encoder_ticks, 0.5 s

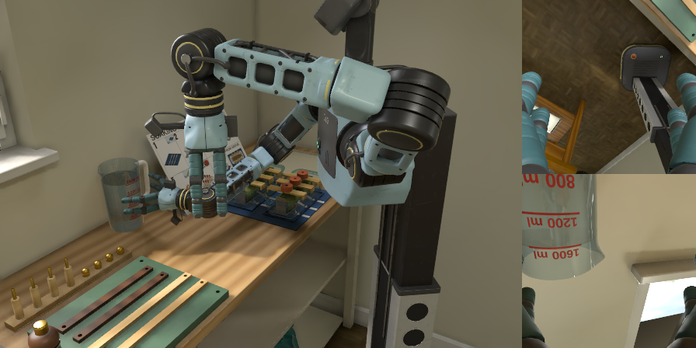R joints 26 38 -58 91 -54 -67 11, 613 -278 172, 93 -38 2, 38 92 -7, 112, tips 18 -78 124, 19 78 124, -19 78 124, -19 -78 124. L joints -4 125 26 104 129 -99 117, 385 340 465, 0 0 -100, 0 -100 0, 112, tips 19 66 131, 19 -66 131, -19 -66 131, -19 66 131. Torso joints 830. Base. Camera 363 1085 824, -8 -91 -41, -100 9 -2
2341,2476,1389,3081,1431,1281,2169,112,18,-78,124,19,78,124,-19,78,124,-19,-78,124,2005,3466,2345,3235,3518,924,3378,112,19,66,131,19,-66,131,-19,-66,131,-19,66,131,830,0,0,2048

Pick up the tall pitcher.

2332,2440,1366,3061,1463,1091,2207,112,18,-78,124,19,78,124,-19,78,124,-19,-78,124,2005,3466,2346,3234,3518,924,3377,112,19,66,131,19,-66,131,-19,-66,131,-19,66,131,830,0,0,2048
